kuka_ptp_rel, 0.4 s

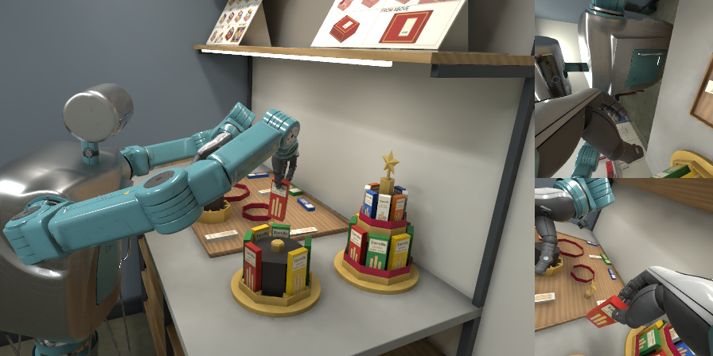R joints 126 19 -85 63 123 -65 -13, 612 4 240, -7 24 -97, 46 87 18, 11, tips 15 33 124, 22 59 126, 4 59 125. L joints 108 38 -61 100 142 -85 -106, 433 56 219, 18 -67 -72, 96 26 0, 61, tips 15 -9 124, 21 -85 125, 4 -85 125. Torso joints 160. Base. Camera 527 -943 568, 5 95 -32, 100 -4 3

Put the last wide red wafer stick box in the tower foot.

R: PTP_REL {A1 4.17, A2 -4.70, A3 -5.83, A4 -9.36, A5 -6.89, A6 -3.10, A7 8.72}
R: GRIP(0.0)
L: GRIP(61.5)
